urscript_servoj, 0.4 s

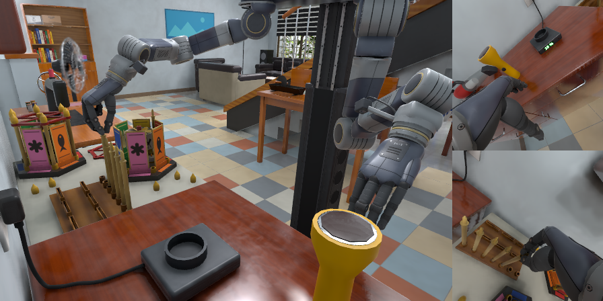R joints 45 72 -86 78 49 -58 38, 634 -235 952, 3 0 -100, 100 1 3, 0, tips 16 38 125, 24 52 126, 7 52 126, -10 41 62, -21 40 56. L joints 28 1 22 117 27 -92 -43, 351 379 894, 0 0 -100, -100 0 0, 96, tips 15 12 123, 21 -106 124, 4 -106 125, -13 -107 122, -28 -104 102. Torso joints 621. Base. Camera 829 547 1181, -59 -72 -37, -78 63 1
servoj([0.7842, 1.2643, -1.4980, 1.3568, 0.8526, -1.0121, 0.6709]) # right
rq_move(255) # right
set_thumb([0.016, 0.038, 0.125]) # right
set_index([0.024, 0.052, 0.126]) # right
set_middle([0.007, 0.052, 0.126]) # right
set_ring([-0.010, 0.041, 0.062]) # right
set_little([-0.021, 0.040, 0.056]) # right
servoj([0.4918, 0.0226, 0.3841, 2.0452, 0.4727, -1.6129, -0.7462]) # left
rq_move(0) # left
set_thumb([0.015, 0.012, 0.123]) # left
set_index([0.021, -0.106, 0.124]) # left
set_middle([0.004, -0.106, 0.125]) # left
set_ring([-0.013, -0.107, 0.122]) # left
set_little([-0.028, -0.104, 0.102]) # left
set_torso([0.621])
set_base([0.000, 0.000, 0.0000])

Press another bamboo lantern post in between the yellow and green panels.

servoj([0.8900, 1.3329, -1.4633, 1.3925, 0.9755, -1.0365, 0.5593]) # right
set_thumb([0.015, 0.044, 0.123]) # right
set_index([0.023, 0.050, 0.125]) # right
set_middle([0.006, 0.049, 0.124]) # right
set_little([-0.021, 0.039, 0.057]) # right
servoj([0.4918, 0.0227, 0.3841, 2.0464, 0.4726, -1.6140, -0.7457]) # left
set_base([0.000, 0.000, 0.0001])
